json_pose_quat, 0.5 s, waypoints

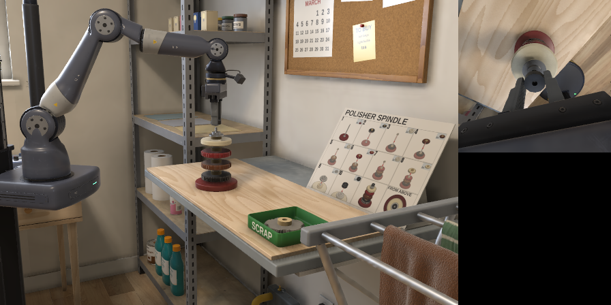R 580 158 1070, -1 0 -100, 3 -100 0, 33. Base. Camera 950 -1282 1277, -22 95 -21, 97 22 0
{"arm": {"position": [0.580, 0.158, 1.070], "rotation": [0.001, 1.000, 0.015, -0.004], "gripper": 0.033}, "base": [0.000, 0.000, 0.000]}

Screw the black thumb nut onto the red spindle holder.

{"arm": {"position": [0.580, 0.158, 1.059], "gripper": 0.023}}
